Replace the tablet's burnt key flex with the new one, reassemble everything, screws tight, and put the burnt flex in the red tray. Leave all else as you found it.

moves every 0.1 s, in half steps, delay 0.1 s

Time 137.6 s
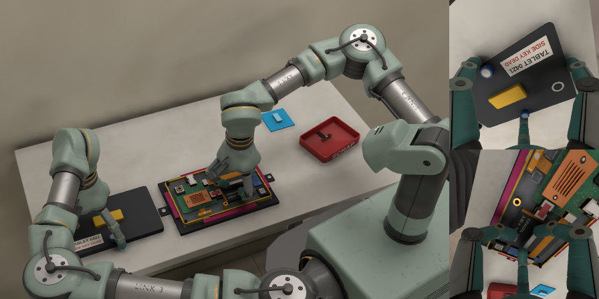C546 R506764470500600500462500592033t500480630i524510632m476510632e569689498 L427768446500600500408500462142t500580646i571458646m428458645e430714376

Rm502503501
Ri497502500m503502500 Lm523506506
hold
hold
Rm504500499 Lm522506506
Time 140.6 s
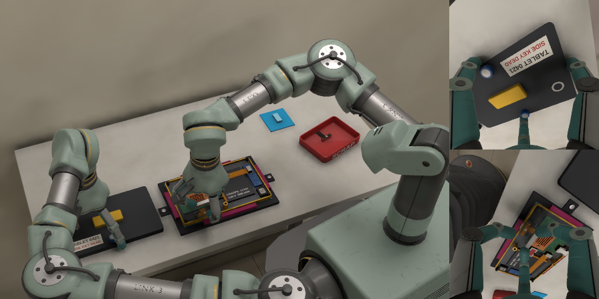C546 R488761451501600500462500592037t500477633i524514634m476514634e549689482 L427768446500600500408500462142t500580646i571458646m428458645e430714376

hold
Li478506506m522506506
hold
Li477506506m523506506
hold
hold
Li478506506m522506506
hold
Li477506506m523506506
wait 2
R502496500492500497500 Li478506506m522506506
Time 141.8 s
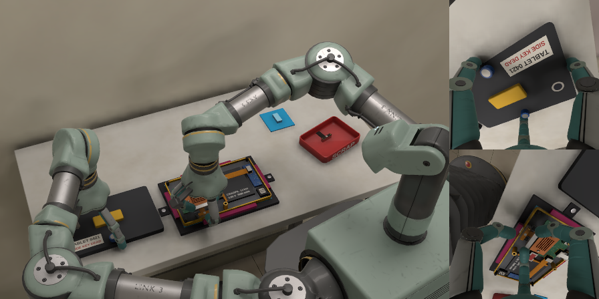C546 R487762451500600500462500592037t500477633i524514634m476514634e549689482 L427768446500600500408500462142t500580646i571458646m428458645e430714376

R502498502482500493500
R502500502471502490500 Li477506506m523506506
R502500502465502488500
R502500502463502486500
R502500502463502484500 Li478506506m522506506
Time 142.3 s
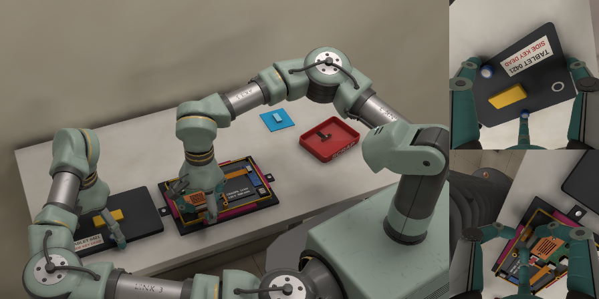C546 R487762451508597479464522590037t500477633i524514634m476514634e550696485 L427768446500600500408500462142t500580646i571458646m428458645e430714376

R502502500469502488500
R502502500477502491500 Li477506506m523506506
R502504500488502495500
R504504500
R504504498 Li478506506m522506506
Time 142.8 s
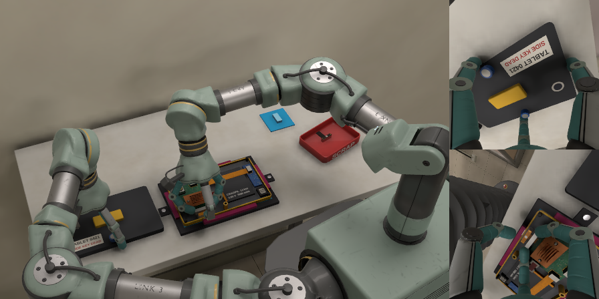C546 R487763451514592463467540586037t500477633i524514634m476515634e548701485 L427768446500600500408500462142t500580646i571458646m428458645e430714376

hold
Li477506506m523506506
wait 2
Ri498500500m502500499 Li478506506m522506506
Ri500500501m501500500
Rt500498500i501501500m499501500 Li477506506m523506506
Rt500497500i503502500m497502500
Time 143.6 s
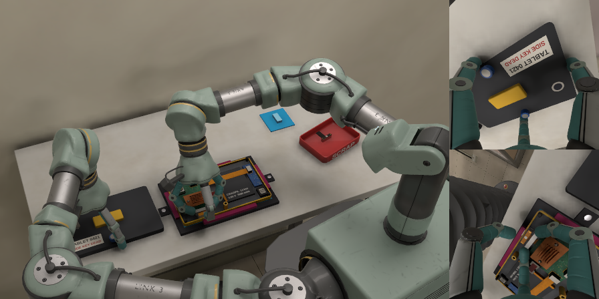C546 R487763451514592463467539586037t500476633i524514634m475514634e548701485 L427768446500600500408500462142t500580646i571458646m428458645e430714376

Rt500495500i504502500m496503500
R504496500t500493501i505503501m495503502 Li478506506m522506506
R504496500i503501501m498501501
Rt500496501m499500500 Li477506506m523506506
hold
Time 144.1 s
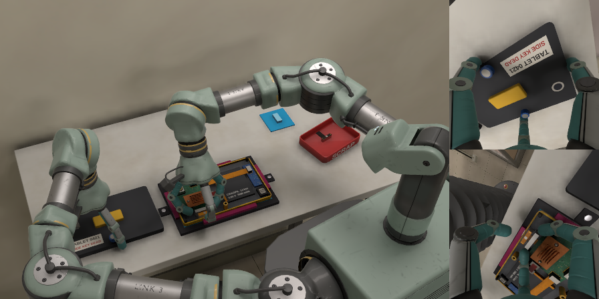C546 R487763451514592463467539586050t500467634i529517634m471517634e548701485 L427768446500600500408500462142t500580646i571458646m428458645e430714376

Ri500500499
Li478506506m522506506
hold
Li477506506m523506506
hold
R504492498
R504482498502498502500 Li478506506m522506506
R504478498508498503500
R504482498516498507500 Li477506506m523506506
R504488496527498510500
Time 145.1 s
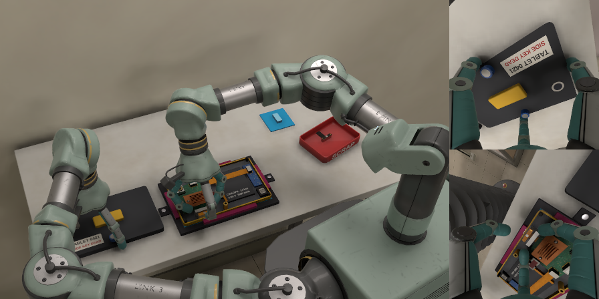C546 R487761451513594468466535587050t500467634i529516634m471517634e549698485 L427768446500600500408500462142t500580646i571458646m428458645e430714376

R504490496533498514500
R506490496535500516500 Li478506506m522506506
R506486496535500516500
R504482498531498514500 Li477506506m523506506
R502478502523498509500
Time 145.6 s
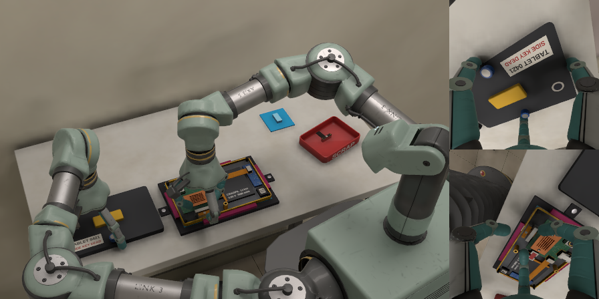C546 R487758451501600496462505592050t500467634i529516634m471517634e550689483 L427768446500600500408500462142t500580646i571458646m428458645e430714376

R502480504514498505500
Li478506506
hold
hold
Li477506506
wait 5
Rt500503502i499500502m501499502
Rt500516507i495499510m503498509
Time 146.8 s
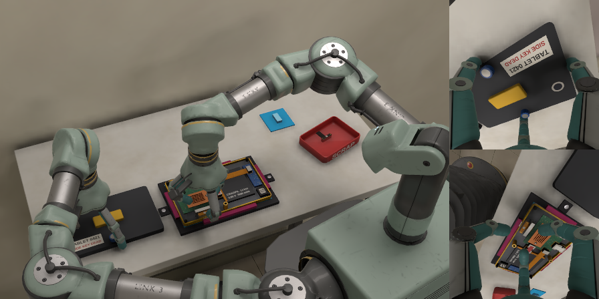C546 R487757452500600500462500592050t500468634i529517634m471517635e550685481 L427768446500600500408500462142t500580646i572458646m428458645e430714376

Rt500535508i489497518m508495517
Rt500549501i486496517m508495518
Rt500547490i488496510m511493511
Ri491497503
Rt500515491m506496500
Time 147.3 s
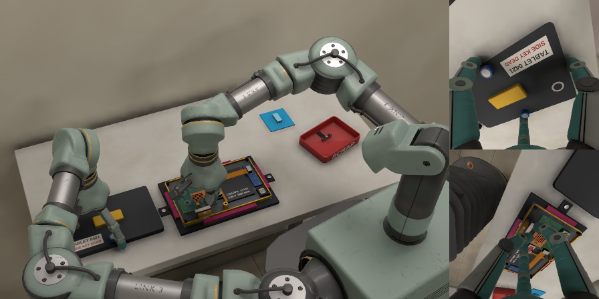C546 R487757452500600500462500592031t500523637i517514655m478512656e550685481 L427768446500600500408500462142t500580646i572458646m428458645e430714376

Rt500504497i497498499m503498499
Rt500495503i491493490m508496492
Rt500479513i496494477m506497476
Rt500475513i503498461m501500460
Rt500481508i511503464m495504466
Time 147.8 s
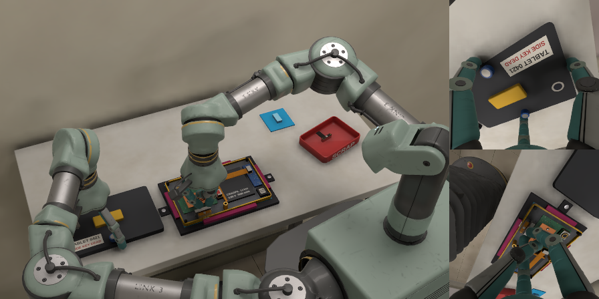C546 R487757452500600500462500592010t500521639i507505639m492504639e550685481 L427768446500600500408500462142t500580646i572458646m428458645e430714376

Ri505505478m494506476
Rt500491504i501503488m498503490
Rt500493502i502501496m497502497
Rm499501497
R504502498t500496502
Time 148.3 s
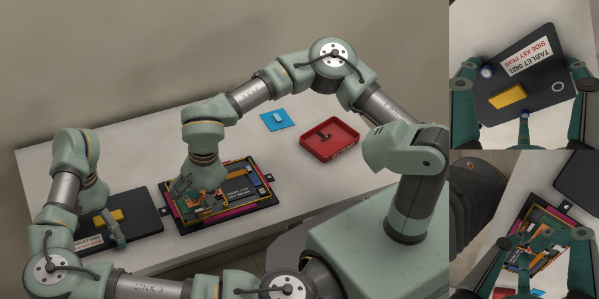C546 R487757452500600500462500592010t500501646i516509608m484509610e550685481 L427768446500600500408500462142t500580646i572458646m428458645e430714376

R504508498
R504514498
R504514500
R504512500
R502510500
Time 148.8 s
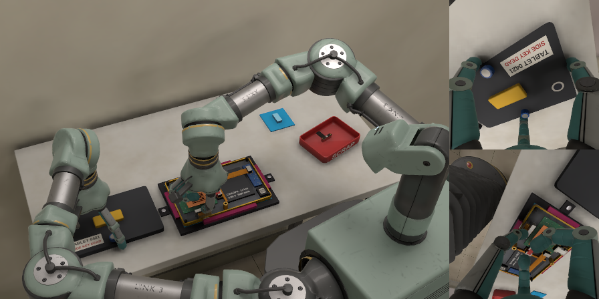C546 R487760452500600500462500592009t500500647i517509608m484510608e550687482 L427768446500600500408500462142t500580646i572458646m428458645e430714376

R502508500
R502510498500498500500
R502514498
R502518500500496500500e494526504
R500522502e494526504
